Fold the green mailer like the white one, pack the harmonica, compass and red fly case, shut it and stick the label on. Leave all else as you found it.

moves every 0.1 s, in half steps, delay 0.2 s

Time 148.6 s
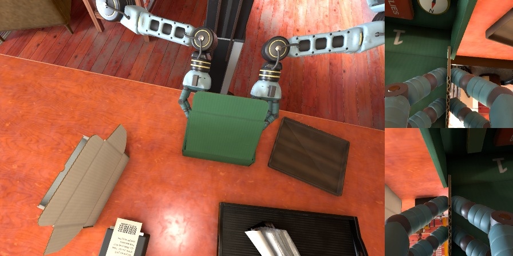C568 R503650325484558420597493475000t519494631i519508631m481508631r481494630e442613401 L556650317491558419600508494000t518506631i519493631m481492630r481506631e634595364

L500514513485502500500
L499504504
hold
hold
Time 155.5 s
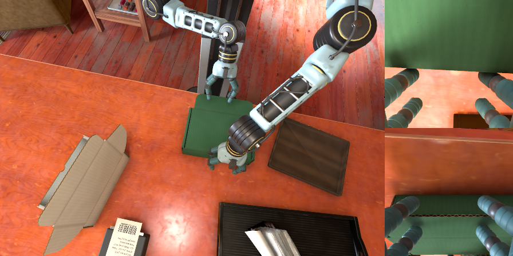C568 R529666351492586449599500485059t519462631i519538631m481538631r481462631e471626424 L530669287491599487598507484060t518538631i519462631m481462631r481538631e586585343

Rm500501500
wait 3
R501502504 L499498504
R502504506 L500498506
R502506508 L500498508
R503508510
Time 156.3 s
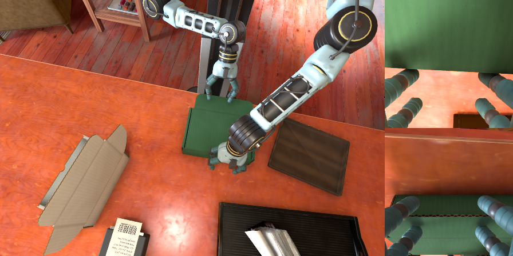C568 R529666351492586449599500485059t519462631i519538631m481538631r481462631e471626424 L530669287491599487598507484060t518538631i519462631m481462631r481538631e586585343

R500516508504502499500 L500500506
R499524504508502498500
R499532498514500498500
R498538492520500496500
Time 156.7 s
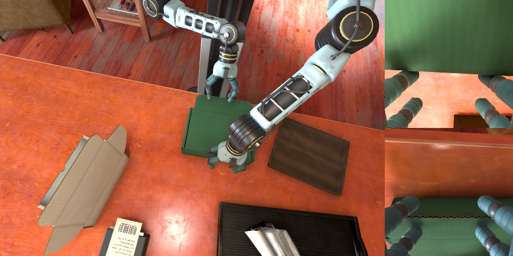C568 R529668352492586450599500485059t519462631i519538631m481538631r481462631e471626424 L530669288491599487598507484060t518538631i519462631m481462631r481538631e587585343

R498538486524500495500
R497538484527500494500 Lt501500500
R499542498532500494500m500500501
R500546515534500494500
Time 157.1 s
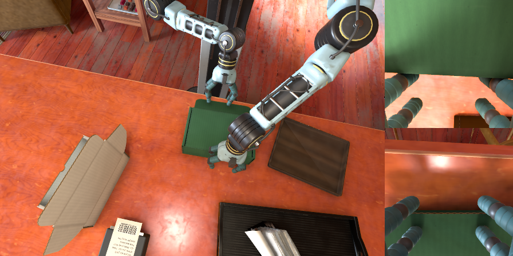C568 R529673352493591458599500485059t519462631i519538631m481538631r481462631e473626422 L530670288491599487598507484060t518538631i519462631m481462631r481538631e587585343

R502538520528500496500
R500524515520500496500r500501501
R499496504511500496500
R499466496 Lt499500500
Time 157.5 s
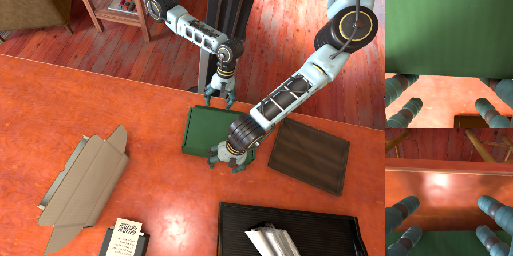C568 R529680353496597474599500484059t519462631i519538631m481538631r481462631e476626419 L530670288491599487598507484060t519538631i519462631m481462631r481538631e587586343

R496444489506500498500
R499434482508500500500
R496434472510500499500
R495440464512500498500
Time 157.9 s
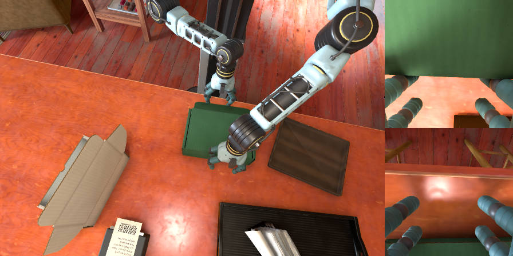C568 R529677354497598480599500485059t519462631i519538631m481538632r481462632e476626418 L530670288490599487598508484060t518538631i519462631m481462631r481538631e587585343

R495452456512500498500m500501499r500501499
R493464452510500499500 Lt501500500
R493478450508500498500
R491490450506500498500
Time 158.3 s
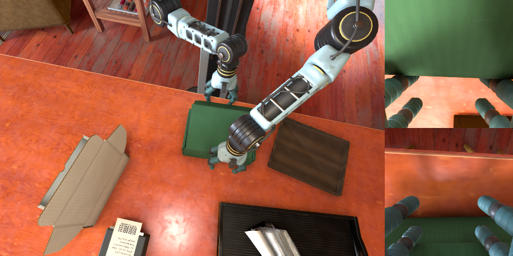C568 R528666348498599488599500485059t519462631i519538631m481538631r481462631e480625410 L530670288490599487598508484060t518538631i519462631m481462631r481538631e587586343

R492496454 L500496506t501499500
R494500460502502499500
R496500472
hold
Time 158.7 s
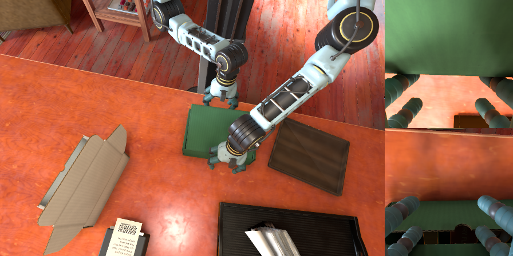C568 R527665340499600491599500485059t519462631i519538631m481538631r481462631e481623403 L530670288490599487598508484060t519538631i519462631m481462631r481538631e587585343

hold
hold
Rm500501501 Lt500499500
Rr500500501
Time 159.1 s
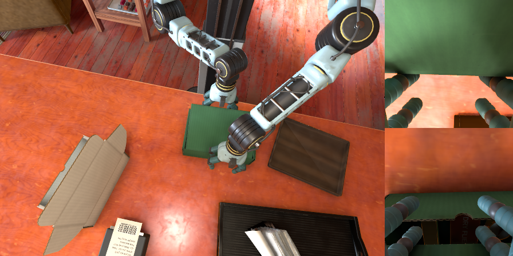C568 R527665337499600492599500485059t519462631i519538631m481538631r481462631e482623402 L530670288490599487598508484060t519538631i519462631m481462631r481538631e587585343

R498506501500500500500
R498520501500498500500
R498526501 L507478502t499499500
L518446497
R498508501 L530416501501506496500
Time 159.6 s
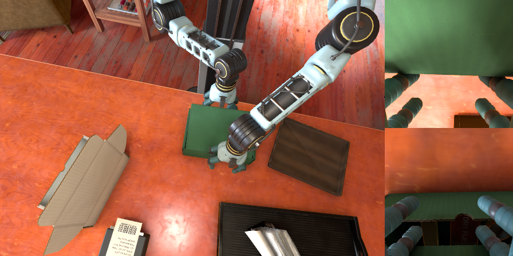C568 R527666337499600491599500485059t519462631i519538631m481538631r481462631e482623402 L530670288490599487598508484060t519538631i519462631m481462631r481538631e587585343

Rr500500499 L536402514504518492500t500501500
L535404533509530489500e555446483
Rm500500499 L532412549510538486500
Rr500499500 L528442565510536486500
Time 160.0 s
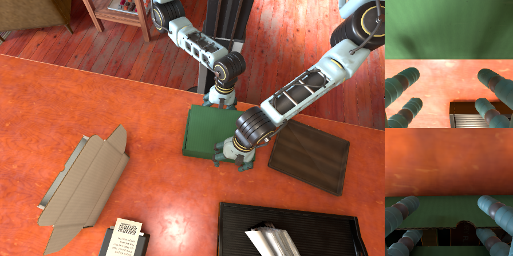C568 R527668337499600491599500486059t519462631i519538631m481539632r481462631e481623402 L534656289492599488598505479059t518538631i519462631m481462631r481538631e598578340

L524484578507524489500
L517518576506514494500
Rm500499500 L511530562
R499494503 L507532542
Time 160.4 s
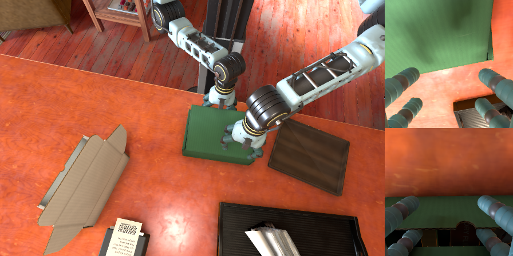C568 R527668337499600491599500486059t519462631i519538631m481539631r481462631e481623402 L539648298497600493593501462060t518538631i519462631m481462631r481538631e604574339

R499482503 L503532530
R500466506 L502532527500500500500
R500448513 L504534534
R499440530 L505532536
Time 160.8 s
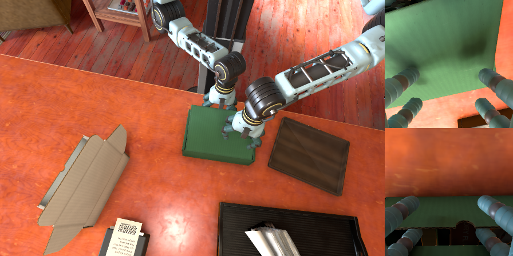C568 R527668337499600492599500486059t519462631i519538631m481538631r481462631e481623402 L540653306498600495592500460060t518538631i519462631m481462631r481538631e608576341

R493442552m500500501 L505532536
R470450566 L504532532
R436462570 L502530527
R428472558e451508551 L501526523
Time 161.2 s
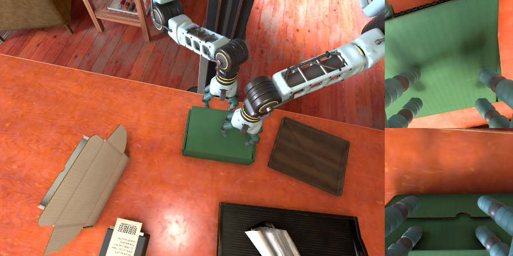C568 R526659341499600491599500486059t519462631i519538631m481538631r481462631e481623404 L541658311497600495592501460059t518538631i519463631m481462631r481538631e609578342

R446484536e469504535 L500522519i500498500
Rm500500499 L500518513
L502516508i500498501
L504514505
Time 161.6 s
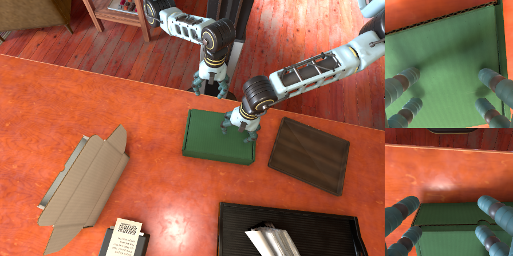C568 R517654350499600491599499486059t519462631i519538631m481538632r481462631e473625412 L541663314497600495592500460059t518538631i519463631m481462631r481538631e610580343

L501508504
hold
hold
L501452502t501500500e510474493
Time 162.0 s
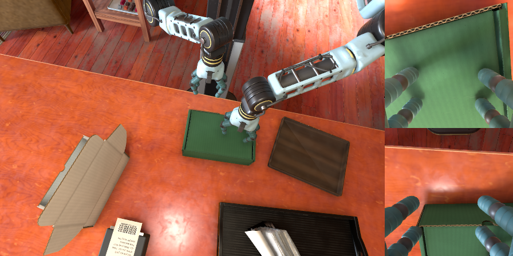C568 R516654351499600491599500485059t519462631i519538631m481538631r481462631e473625413 L542665315498600495592500460061t518538631i519461632m481462631r481538631e609581343

L501412504i500500499e520456490
L501414502
L501448502
Li500501500
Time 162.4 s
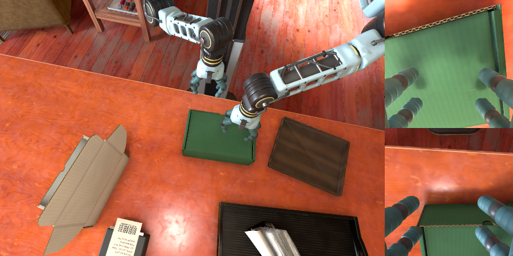C568 R516654351499600492599500485059t519462631i519538631m481538631r481462631e473625413 L542657315497600495592500460061t519538631i519461631m481462631r481538631e612576342

hold
hold
hold
hold
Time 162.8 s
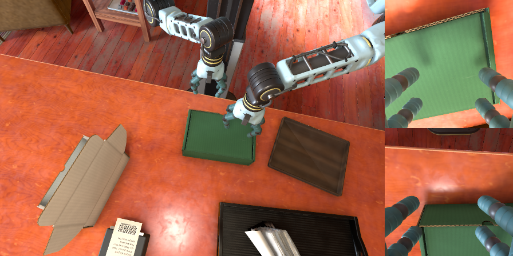C568 R516653351499600492599500485059t519462631i519538631m481538631r481462631e473625413 L542653315497600495592500460060t519538631i519462631m481462631r481538631e612575342

B500501500
B501508497
B503521491
B506535485
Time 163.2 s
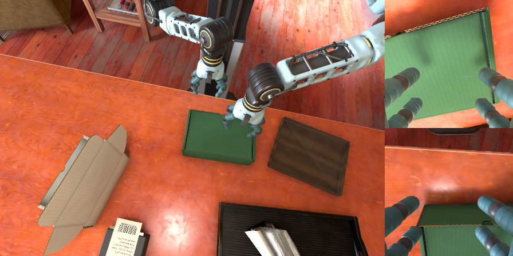C568 R516653351499600491599500485059t519462631i519538631m481538631r481462631e474625412 L542652315498600495592500460060t519538631i519462631m481462631r481538631e613575341

B507545482
L514502498 B508549480
B508549480
B507543482
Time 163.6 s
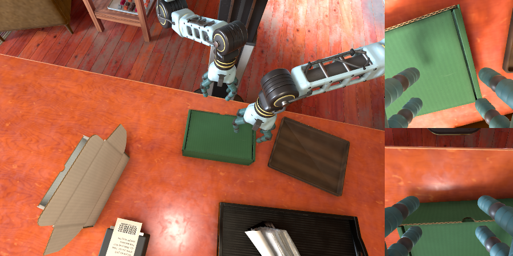C568 R530653346498600492598500480059t519462631i519538631m481538631r481462631e491625410 L554653309497600495589500455060t519538631i519462631m481462631r481538631e626575332

B505533486
B503519492
hold
hold
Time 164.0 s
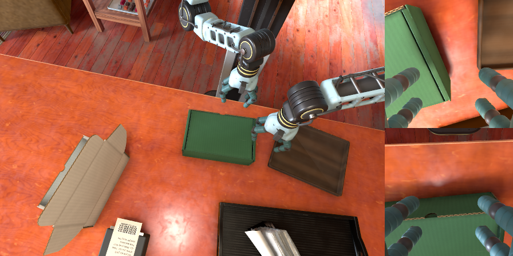C568 R541653342498600492597500476059t519462631i519538631m481538631r481462631e502625408 L563653304497600495587501451060t519538631i519462631m481462631r481538631e634575325

hold
hold
hold
hold
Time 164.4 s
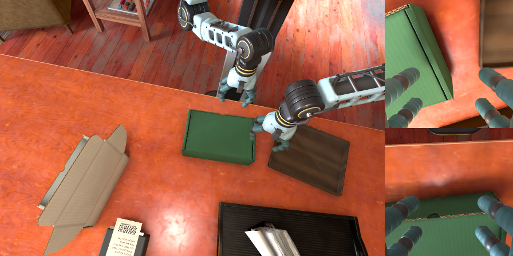C568 R539654342498600492597500476059t519462631i519538631m481538631r481462631e503625408 L561652305497600495587500451060t519538631i519462631m481462631r481538631e635575324

hold
hold
hold
hold
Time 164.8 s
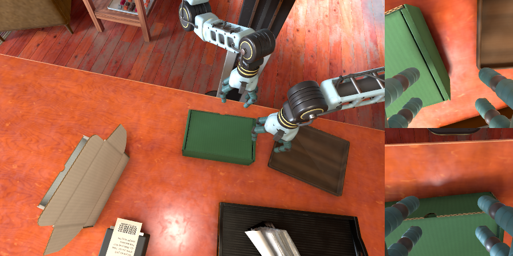C568 R541653342498600492597500476059t519462631i519538631m481538631r481462631e504625408 L563653304497600495587500451060t519538631i519462631m481462631r481538631e635575324

hold
hold
R470480470489514491500t500505500i500495500m500495500r500505500 L503450501502492499500t499495500i500505500m500505500r500495500
R437460440476528484500t500512500i500488500m500488500r500512500 L503400503502484499500t499488500i500512500m500512500r500488500
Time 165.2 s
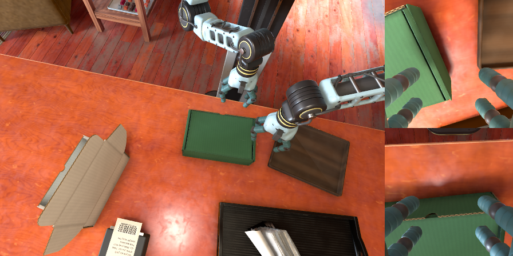C568 R540653342498600492597500476059t519462631i519538631m481538631r481462631e504625408 L562653304497600495587500451060t519538631i519462631m481462631r481538631e635575324

R411446416468540477500t500512500i500488500m500488500r500512500 L504362505502478499500t500488500i500512500m500512500r500488500
R404442412465542475500t500511500i500488500m500488500r500512500 L502354506504476499500t500488500i500512500m500512500r500488500
R403440409465544475500t500503499i500495499m500496499r500505499 L502350506503474497500t500498500i500502500m500502500r500498500e508436493
R403440409463544476500t500508498i500489498m500489498r500511498 L504350505505474496500t500494499i500509498m500509498r500491498e500436494
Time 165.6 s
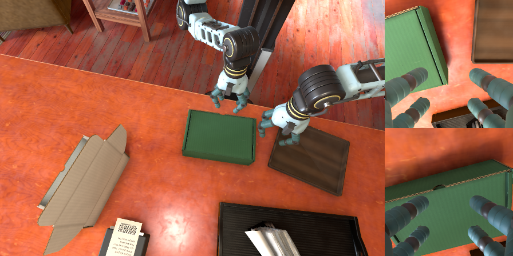C568 R531647332505598479592487462038t519473631i519528631m481528631r481472631e501625408 L563637304497600496591501459038t519527631i519472631m481472631r481528631e638570323

R404440406463544476500t500502500i500497500m500498500r500503500 L506348505505474496500t500495500i500505500m500505500r500495500e498434494
R405440408463544476500t500506499i500491498m500492498r500509498 L506348505506474498500e497436499
R405440408463544476500t500498501i500502501m500502501r500498501 L504348505504474499500t500498500i500503500m500503500r500497500e489434499
R405440408463544476500i500503501r500498501 L504356505504476499500t500493498i500512497m500511497r500489497
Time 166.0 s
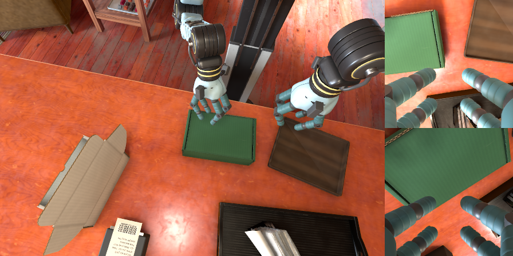C568 R514637315511590458576465445024t519479630i519520630m481520630r481480630e499624405 L564612305499600498596500474024t519520631i519480631m481480630r481520630e639560322

R405442408463544474500 L502398506504484499500t500500501i500501500m500501500r500499500
R407442407463544474500e512490457 L501446504t500501501i500498501m500498501
R407442407463546476500 Lt500503501
R408440407463546476500
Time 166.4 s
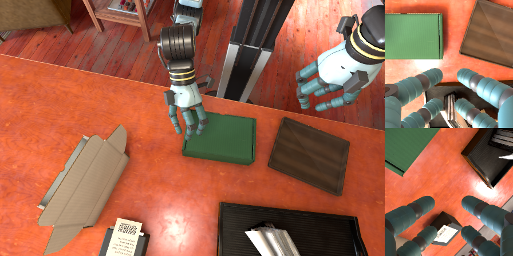C568 R496626297511576436551440438027t519478631i519521631m481522631r481479631e499623398 L564590305500600500599500486017t519518631i519484630m481484630r481516630e638549322

R408442407463546476500
R408440407463544476500 L501498504
R408440407463544476500
R408440407463544476500
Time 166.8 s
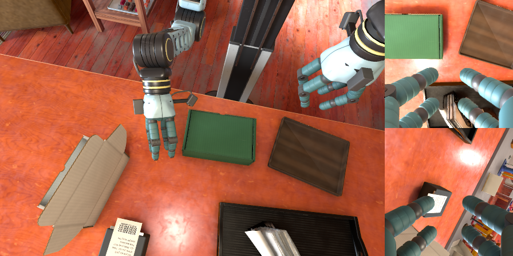C568 R482617282503562422528424441028t519478631i519522631m481522631r481479631e500621391 L564589305500600500599500486021t519519631i519481631m481481631r481518631e638549322

R410442406463546474500
R417444413463544476500
R441460439474530483500
R472476469485516492500
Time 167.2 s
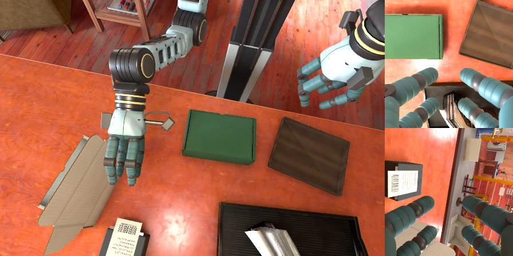C568 R464606264488543411499410456028t519478631i519522631m481522631r481479631e500613377 L564589305500600500599500486021t519519631i519481631m481481631r481518631e638549322

hold
hold
R501498504
hold
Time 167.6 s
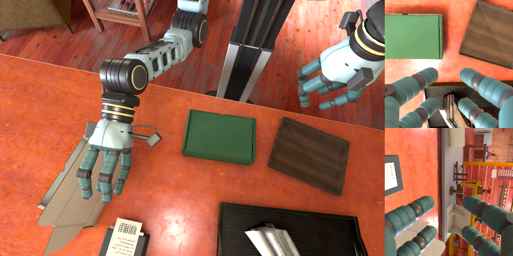C568 R460603259483538409493408462028t519478631i519522631m481522631r481479631e500610374 L564589305500600500599500486021t519519631i519481631m481481631r481518631e638549322

Re486498502
R500498500e450500513
Re416498526
Re395490532
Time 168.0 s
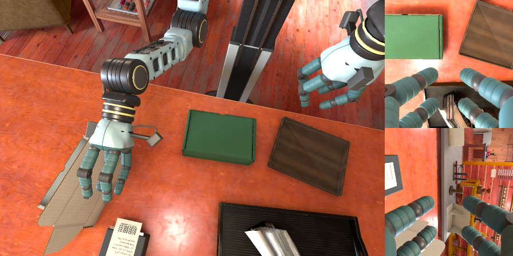C568 R460603259483538409493408463028t519478631i519522631m481522631r481479631e498611375 L564589305500600500599500486021t519519631i519481631m481481631r481518631e638549322

Re389478532
Re388466530
Re393454525
Re400444521
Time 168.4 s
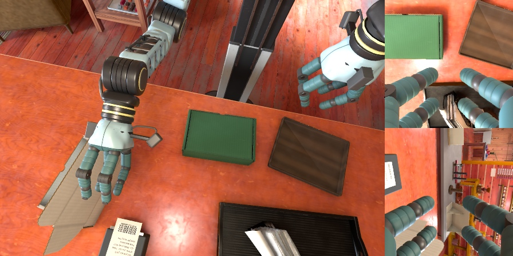C568 R460603259482538409493407463028t519478631i519522631m481522631r481479631e480608381 L564589305500600500599500486021t519519631i519481631m481481631r481518631e638549322

Re410436515
Re438448509
R500500506
hold
